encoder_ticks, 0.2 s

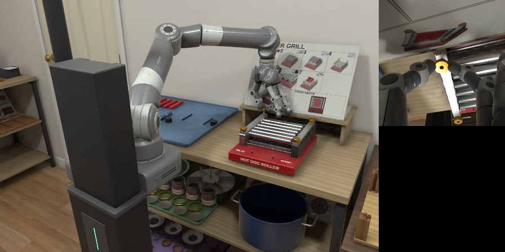R joints -29 57 -78 84 25 100 22, 647 -151 136, 0 0 -100, -22 -97 0, 19, tips 0 -22 175, 30 103 173, 0 20 177, -30 95 176. Torso joints 696. Base. Camera -592 -725 620, 72 58 -39, 61 -79 -5
1717,2697,1159,3004,2329,3190,2304,19,0,-22,175,30,103,173,0,20,177,-30,95,176,696,0,0,2048

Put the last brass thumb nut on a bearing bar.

1717,2702,1162,3010,2339,3182,2304,5,0,-13,172,30,108,170,0,5,172,-30,95,177,696,0,0,2048
